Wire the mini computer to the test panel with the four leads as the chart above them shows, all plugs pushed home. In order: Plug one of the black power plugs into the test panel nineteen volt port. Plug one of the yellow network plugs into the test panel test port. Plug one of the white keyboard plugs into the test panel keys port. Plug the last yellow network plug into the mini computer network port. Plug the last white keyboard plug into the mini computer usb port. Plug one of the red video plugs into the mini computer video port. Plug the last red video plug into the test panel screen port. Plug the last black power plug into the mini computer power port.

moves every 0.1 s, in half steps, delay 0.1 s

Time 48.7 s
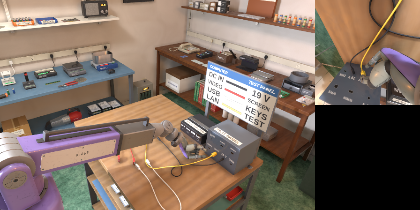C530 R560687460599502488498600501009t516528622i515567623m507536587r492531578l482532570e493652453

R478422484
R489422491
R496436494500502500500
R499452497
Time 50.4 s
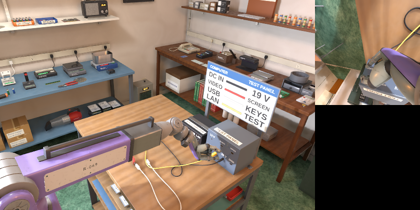C530 R573669430599502487498600501009t515528622i515567623m507536587r492531578l482532570e506637423

B493439500
B493443500
B494449500
B495458499
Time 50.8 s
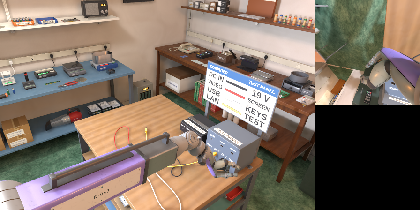C530 R585669408599502487498600501009t515528622i515567623m507536587r492531578l482532570e518637402

B496469499
B497482500
B499492502
B499493509
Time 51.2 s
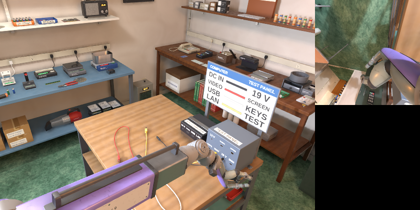C530 R589669400599502487498600501009t515528622i515567623m507536587r492531578l482532570e522637394

B499485520
B499475533
B498466544
B498459554
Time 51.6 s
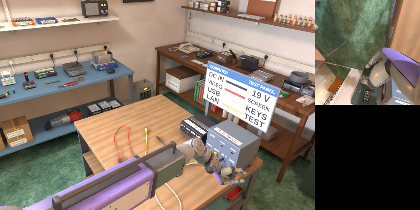C530 R586669406600502494498600501009t515528622i515567623m507536587r492531578l482532570e520637394

B498453562
B498448569
B499444573
B499441577
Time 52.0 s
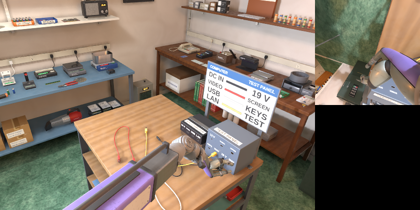C530 R574669421599502516498600501009t515528622i515567623m507536587r492531578l482532570e512637395

B499441578
B498442577
B498445573
B498448569
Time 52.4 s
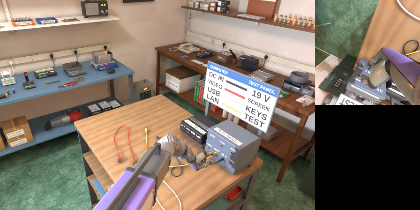C530 R559669433592502538498600500009t515528622i515567623m507536587r492531578l482532570e504637394

B498454560
B498460552
B499468541
B499476531
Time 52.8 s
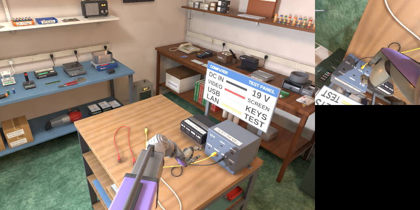C530 R547669439585502552498600500009t515528622i515567623m507536587r492531578l482532570e499637392

B499486519
hold
hold
hold
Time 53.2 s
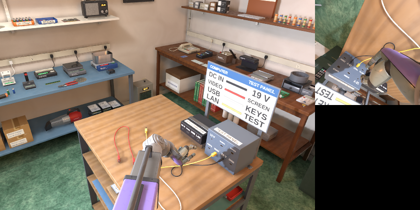C530 R544669440583502555498600500009t515528622i515567623m507536587r492531578l482532570e498637391

hold
R494500500500498506500i500501500
R482502501496494514500t499502500i500498500
R466506503493490527500t500504499i500497499m500500499r500500499l501500500
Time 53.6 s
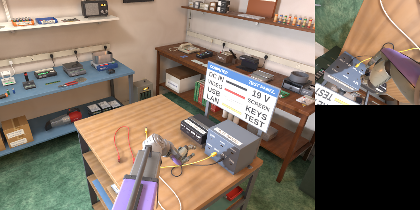C530 R543670441582506556494600499009t515528622i515568623m507536587r492531578l482532570e498635391

R452510506491486537500t500500501i500501500m499500500r499500500
R436514508489482552500t500499500i500501500l500500501
R426516511488478560500t500503499i500498500m500500499r500500499l501500500
R421518513486474566500t501508498i501492499m500498496r501499496l501500497
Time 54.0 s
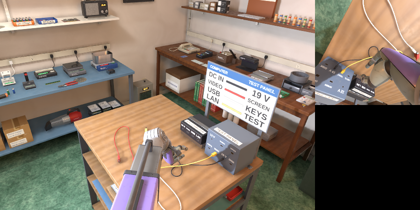C530 R530674443569535563464593489007t515529621i515567623m506536586r491531578l482532570e500628392

R420518515486474566500t501511497i502489498l502499496
R420520515485474567500t500497501i500503500m500500502r500500501l500500501
R422520515485474567500t499497501i499505501m500501503r499500502
R422520515487474568500t500500501i500501500m500501501r499500500l500501502
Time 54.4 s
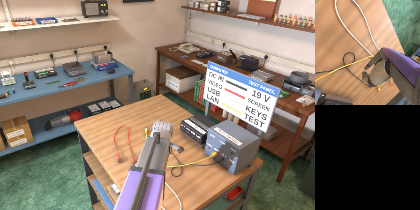C530 R515678445541562567435571474000t516535620i516561622m506535585r492531577l482531568e505625396

R424522516487474568500t499496501i499503500m500501501r500500501l500501502
R424524516487474568500i500502500
R426528517486474566500i499502501
R431530515488476560500i500499500r500500499
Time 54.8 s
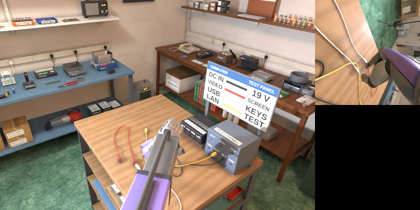C530 R498684448498577564417534456005t515530622i516565622m506536587r491531579l482532570e514630405

R441536512489480554500i500499500r500500499
R456538508492484540500i500501500
R470536505493490527500
R485528500496494516500
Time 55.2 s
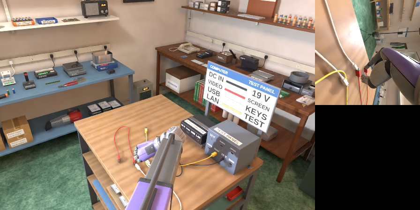C530 R486691451466575556417504445006t515529622i515565622m506536587r491531579l482532571e518643415

R496520500
hold
hold
R502498496
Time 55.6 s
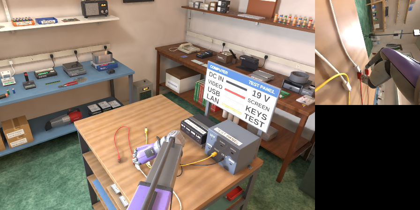C530 R484695451462574555418499443007t515529622i515566622m506536587r491531579l482532571e519650418

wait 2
R500504496
R499510493503498499500
R497512492
R499512493
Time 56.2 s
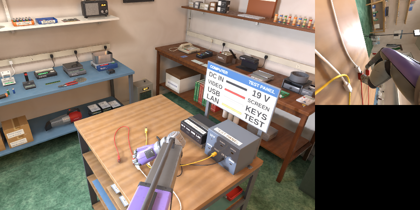C530 R484696450461574555418500443007t515529622i515566622m506536587r491531579l482532571e519651417

R499508493500498500500
hold
hold
hold
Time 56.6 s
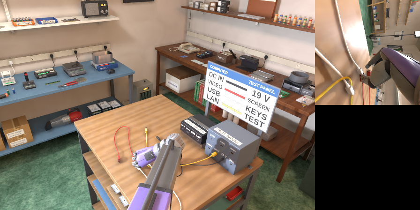C530 R484698449461574555419500442007t515529622i515566622m506536587r491531579l482532571e519652417

R503504499
R503512497500502500500
R503520497
R502522496
R501518498
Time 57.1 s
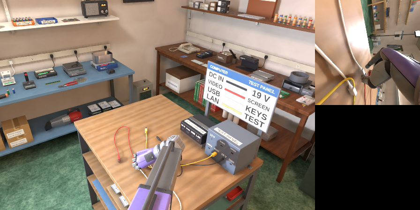C530 R484701449461574555418500442007t515529622i515566622m506536587r491531579l482532571e519656416

R501510498
hold
hold
hold
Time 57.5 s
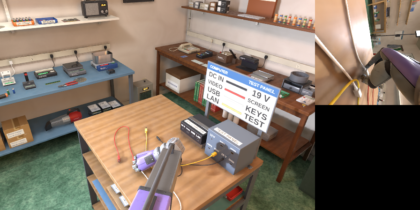C530 R484703449462574555418500442007t515529622i515566622m506536587r491531579l482532571e519657416

R501498498t501504500i500501500
Rt500505500i500499500
hold
Rt500505500i500499500
Ri500499500
Rt500504500i500499500
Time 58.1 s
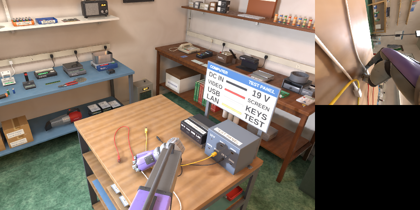C530 R484703449462574555418500442001t514535622i515565623m506536587r491531579l482532571e519657416

Rt500504500i500498500
Rt501504500i501497499
Rt501504500i501495499
Rt500504500i500498500
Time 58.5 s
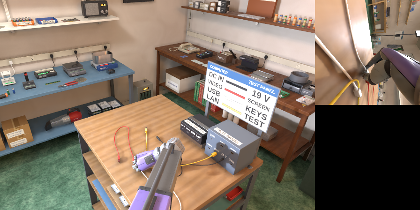C530 R484703449462574555418500442000t514538622i516562622m506537587r491531579l482532571e519657416

Rt500505500i499503501
Rt501504498i499504501
Rt502511495i501496499m500498496r500499496l501499497
Rt503520491i503484496l502499496
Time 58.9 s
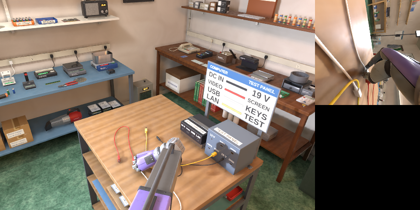C530 R484703449462574555418500442000t515540622i515564622m506537587r491531579l482532571e519657416

Rt502519492i502483495m500498496r500499496
Rt501513496i501491498m500498496r500499496l502499496
Rt500509498i500495499r500499496l501499496
Rt501509497m501498496r500499496l501499496
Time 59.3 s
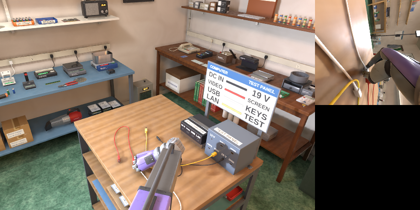C530 R484703449462574555418500442000t515543622i516562622m506537585r492530574l483531565e519657416

Ri501494499m501498496r500499496l501499496
Ri501493499r500499496l501500497
hold
R501498498t501511496i501491498m500498496r500499496l500501499
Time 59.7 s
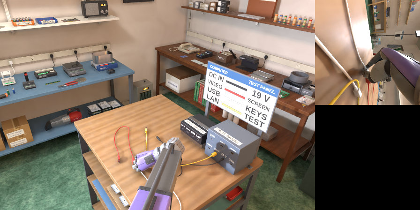C530 R484703449462574555418500442000t515542622i516562622m506537584r492529569l484530560e519657416

R501492498t501514494i501489497r500500496l500501499
R501482498i502489497m500498496l500501498
R501464498m500498496r500500497
R501450498t501515494r500500497
R501440498m500499496r500500497
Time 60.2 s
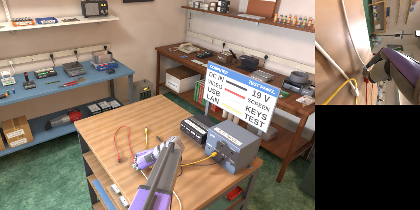C530 R484699449462574555418500442000t515543622i516562622m506536582r492528566l483531557e519652416

R501440498i501488497m500499496
R501448498t501513495
R501464498m501499496r500501498
R501480498
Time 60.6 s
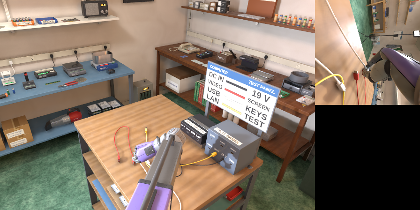C530 R484688449462574555418500442000t515544622i516563622m506536580r492528565l483531557e519643416

Rm501499496
hold
R501498498m500499496
hold
B501503497
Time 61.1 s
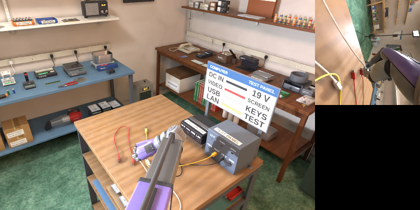C530 R484687449462574555418500442000t515544622i516563622m507536575r492529564l483531557e519643416

Rm500499497 B502512487
R500498500 B505526473
B508539460
Rm500498498 B511549449
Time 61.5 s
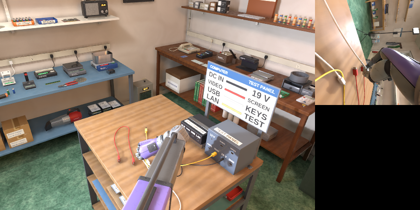C530 R489687452465574557415500447000t515544622i516563622m507535574r492529564l483531557e520643416

B513555441
B515559436
Rm500499497 B515560436
B514556440
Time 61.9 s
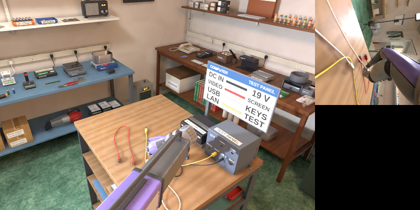C530 R502687460477574563406500465000t515544622i516563622m507534573r492529564l483531557e527643419

B512549447
B509540458
B505528470
B503514484
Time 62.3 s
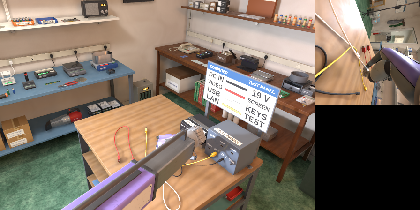C530 R512687464485574565403500477000t515544622i516563622m507534572r492529564l483531557e531643420

B502509490
R502498496 B504515483
B508529469
B512541457
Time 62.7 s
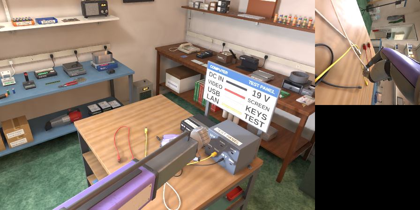C530 R518687464489574566401500484000t515544622i516563622m507534572r492529564l483531557e535643420

B515551446
B517555440
B518556438
B517553441
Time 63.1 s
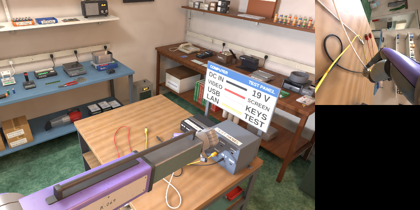C530 R533687467501574567400500501000t515544622i516563622m507534572r492529564l483531557e542643420

B515547448
B511537460
B507524474
B503511488
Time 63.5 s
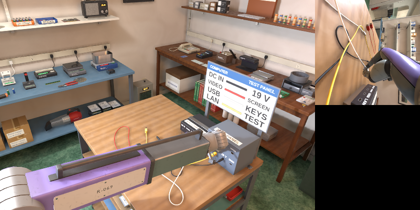C530 R545687468509574566401500513000t515544622i516563622m507534572r492529564l483531557e548643419

hold
hold
hold
hold
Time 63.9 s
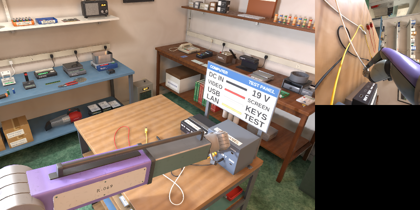C530 R545687467509574566401500514000t515544622i516563622m507534572r492529564l483531557e548643419

hold
hold
R499496497498502495500
R500496496493504491500
R500496496488510482500
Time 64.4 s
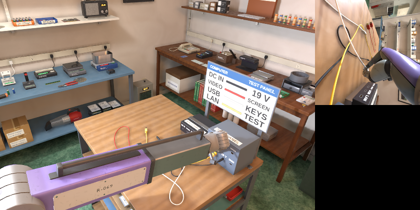C530 R545687467511575565401502514000t515544622i516563622m507534572r492529564l483531557e546642420

R500496496485514474500
R500494496480518466500t502515493i502486496m500499498
R503492493476520460500t502518492i503483496
R503492493473522456500t502520490i503480494
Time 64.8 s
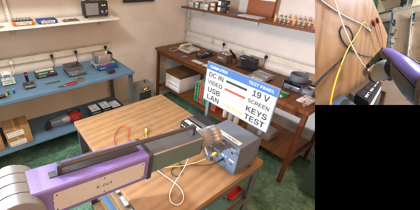C530 R546687467528578557404519521000t515544622i516563622m507534572r492529564l483531557e539637421

R503494493473522454500t503523489i504477493
R502496494473524454500t504525486i504475491
R503500497473524454500t505528485i505473490
R503502497473524454500t505528484
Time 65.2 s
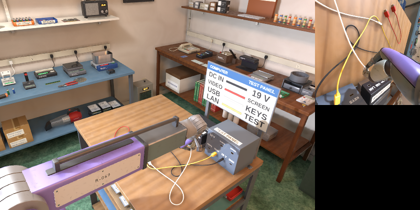C530 R549686465561572533421554529000t515544622i519562622m506534571r492529564l483531557e519631427

R505504498472522454500
R505506498472522454500
R506508500473524454500
R506510500473524454500
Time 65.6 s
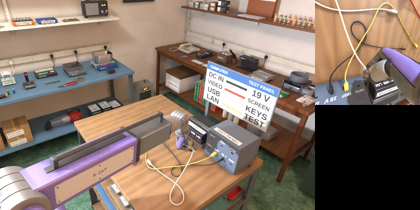C530 R551687464582556513443577527000t514544622i516562622m506534571r492529564l483531557e509633435

R508512501473524454500
R511512500473522456500
R513512501473522456500
R516514504476520460500
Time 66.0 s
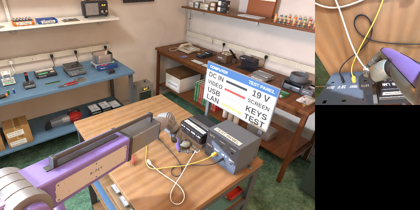C530 R553688464596526490476596516000t514544622i516562622m506534571r492529564l483531557e498645449

R521518511481518466500
R529518514486512477500
R532518517491508485500
R529514519t506525486i504477492
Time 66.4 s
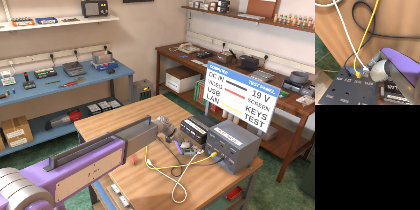C530 R558691466597504478498600506000t514544622i516562622m506533571r492529564l483531557e498656459

R524510514499502497500t504517492i502486496r499500498l501500500
R516504509t504514494i501489497
R509500504i502488497
Rt503513494
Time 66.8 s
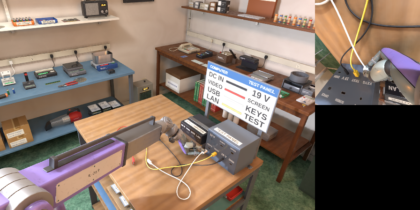C530 R563693469597501476500600505000t515544622i516563622m506533571r492529564l483531556e502658462

R501498498l500500501
hold
hold
hold
R500496500497500501500
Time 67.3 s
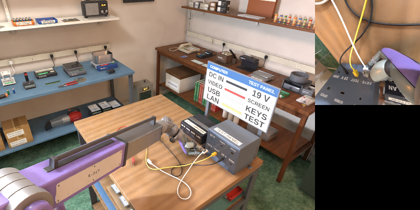C530 R563693469597501476500600505000t516544622i516563622m506533571r492529564l483531556e502658462

R500494500493500501500
R501492503490500502500
R501492503490500502500
hold
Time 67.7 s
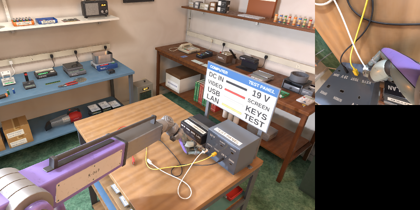C530 R563692470597501476498600499000t516544622i516563622m506533571r492529564l483531556e503657465

hold
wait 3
R502498496
hold
hold
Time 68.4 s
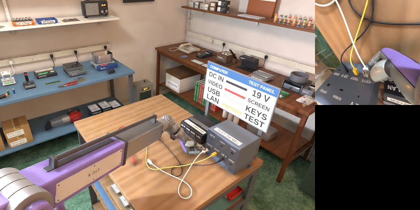C530 R563692470597501476498600498000t516544622i516563622m506533571r492529564l483531556e503657465

hold
R502496501502502501500t502515493i502485496
R505496504504504500500t502516493i502484496
R507496505
R509496504
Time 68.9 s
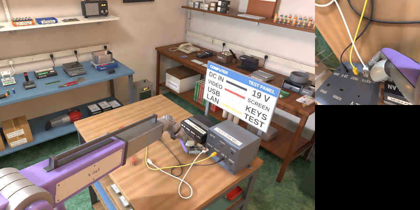C530 R564692470597502475498600499000t516544622i516563622m506533571r492529564l483531556e504657466

R509496504t502517492
R509498504t502519491i503483495
Rt502522489i503479494
Rt503525487i504476492
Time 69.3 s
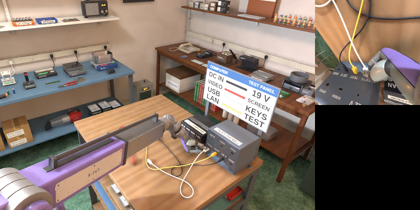C530 R565692471597502474498600500000t516544622i516562622m506533571r492529564l483531556e505657467

Rt503528484i505472489
Rt504531481i506469487
Rt504533479i506466485
R503496499t504532481i506468487
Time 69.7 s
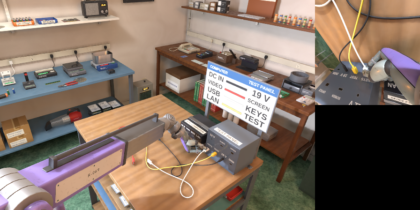C530 R565692471597502474498600500000t516544622i516562622m506533571r492529564l483531556e505657467

R498496495t503530482i505470488
R495498491i505471488
R494502493t503528483i505471489
Rt502521489i503479493l501500500
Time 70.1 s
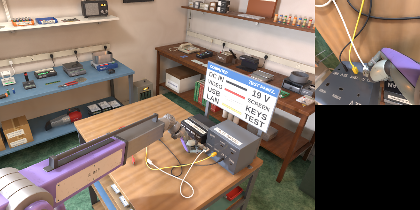C530 R565692471597502475498600500000t515545622i516562622m506533571r492529564l483531556e504657466

R502502501t501513494i502488497
R507500503
R509500504i502487497
R507498503i502485496
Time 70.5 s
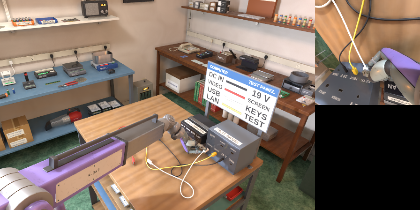C530 R565693471597502475498600500000t517545621i516563622m506533571r492529564l483531556e505658467

R506498500t499516493i502481495l501500501
Rt499518491i503478493
Rt499521489i504476492
Rt500524487i505474491
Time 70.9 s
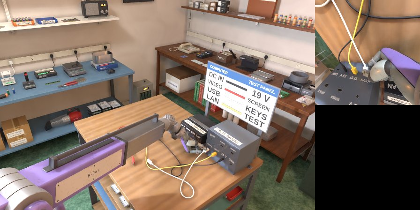C530 R565693471597502475498600500000t517545621i516563622m506533571r492529564l483531556e505658467

Rt500526485i505471489
R500496496
R496496494
R492494492t500525486
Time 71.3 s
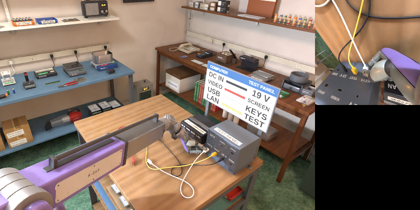C530 R565693471597502475498600500000t517545621i516563622m506533571r492529564l483531556e505657467

R490492492t499518491i503479493
R496492494t498511495i501487496
R501492498
R506494502t501512495
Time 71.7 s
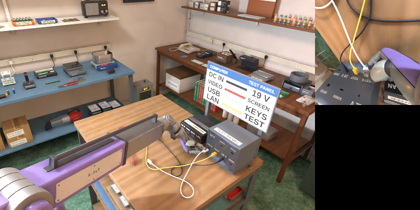C530 R564692470597502475498600500000t514545621i517563622m506533571r492529564l483531556e504656466

R507494503
R509496504
R507498503t501514494i502486497
Rt501517492i502483495
